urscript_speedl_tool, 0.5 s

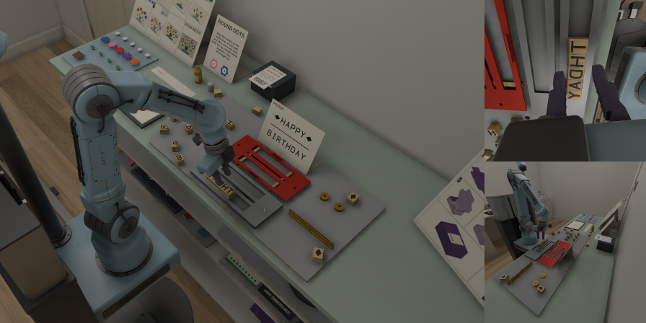R -45 1004 869, 23 96 -16, -55 -1 -84, 31. Camera 1087, 0 74 67, 100 0 0

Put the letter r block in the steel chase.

speedl(in_tool([-0.234, -0.072, -0.074, 0.38, -0.18, -1.60]), a=5)
rq_move(136)
